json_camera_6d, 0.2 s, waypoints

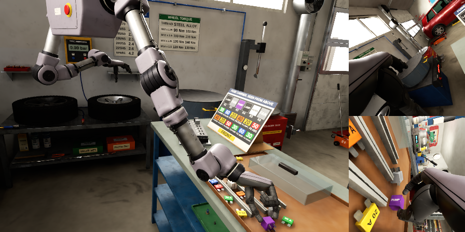R 280 298 667, 18 89 -42, 98 -16 9, 21, tips 15 21 124, 23 71 126, 5 43 74, -11 40 66, -27 38 59. L -335 -262 1460, 19 73 66, -67 59 -45, 96, tips 15 12 123, 26 -105 124, 5 -106 125, -16 -106 122, -40 -102 103. Base. Camera 508, 5 -95 -29
{"right": {"position": [0.280, 0.298, 0.667], "rotation": [-0.016, 0.430, 0.903, 0.983, -0.159, 0.094], "gripper": 0.021, "thumb": [0.015, 0.021, 0.124], "index": [0.023, 0.071, 0.126], "middle": [0.005, 0.043, 0.074], "ring": [-0.011, 0.040, 0.066], "little": [-0.027, 0.038, 0.059]}, "left": {"position": [-0.335, -0.262, 1.460], "rotation": [0.717, 0.350, -0.602, -0.669, 0.588, -0.455], "gripper": 0.096, "thumb": [0.015, 0.012, 0.123], "index": [0.026, -0.105, 0.124], "middle": [0.005, -0.106, 0.125], "ring": [-0.016, -0.106, 0.122], "little": [-0.040, -0.102, 0.103]}, "base": [0.000, 0.000, 0.000]}

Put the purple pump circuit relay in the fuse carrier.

{"right": {"position": [0.278, 0.313, 0.672], "rotation": [-0.017, 0.428, 0.904, 0.983, -0.157, 0.093], "gripper": 0.022, "thumb": [0.014, 0.022, 0.124], "index": [0.023, 0.072, 0.126], "middle": [0.005, 0.043, 0.074], "ring": [-0.012, 0.040, 0.065], "little": [-0.027, 0.038, 0.058]}, "left": {"position": [-0.335, -0.262, 1.461], "rotation": [0.712, 0.355, -0.606, -0.676, 0.579, -0.455], "gripper": 0.096, "thumb": [0.015, 0.012, 0.123], "index": [0.026, -0.105, 0.124], "middle": [0.005, -0.106, 0.125], "ring": [-0.016, -0.106, 0.122], "little": [-0.040, -0.102, 0.103]}, "base": [0.000, 0.000, 0.000]}
